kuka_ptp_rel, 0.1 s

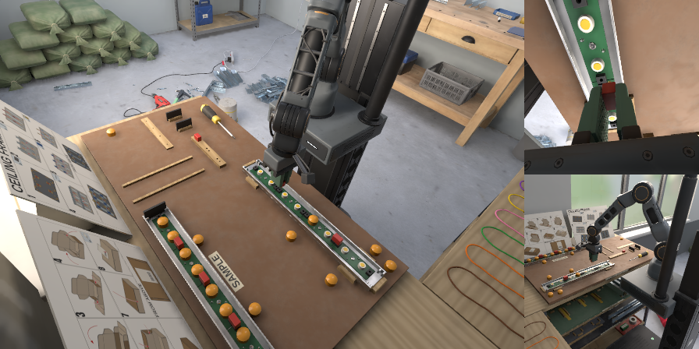R joints -31 25 115 0 40 -59, 410 207 101, 0 0 -100, 100 0 0, 13. Torso joints 540. Base. Camera 850 581 680, -50 -50 -71, -77 64 9

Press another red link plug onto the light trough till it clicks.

PTP_REL {A1 -2.99, A2 1.77, A3 -2.51, A4 -0.01, A5 0.74, A6 3.00}
GRIP(0.0)
